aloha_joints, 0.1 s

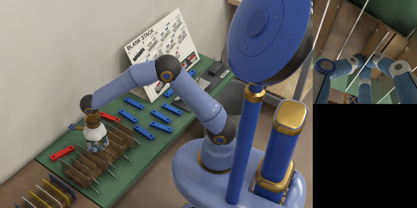R joints -16 32 10 96 -7 53 128, 504 193 76, 0 -1 -100, -16 -99 1, 0, tips 0 -8 146, 5 3 146, -5 3 145. Torso joints 516. Base. Camera -226 1026 1379, 34 -63 -70, -88 -47 -1
[-0.282, 0.553, 0.176, 1.678, -0.120, 0.926, 2.238, 0.00, 0.000, -0.008, 0.146, 0.005, 0.003, 0.146, -0.005, 0.003, 0.145, 0.516, 0.000, 0.000, 0.000]

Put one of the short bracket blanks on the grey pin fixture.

[-0.282, 0.550, 0.176, 1.677, -0.119, 0.930, 2.237, 0.26, 0.000, 0.018, 0.127, -0.026, -0.015, 0.113, 0.026, -0.015, 0.115, 0.516, 0.000, 0.000, 0.000]
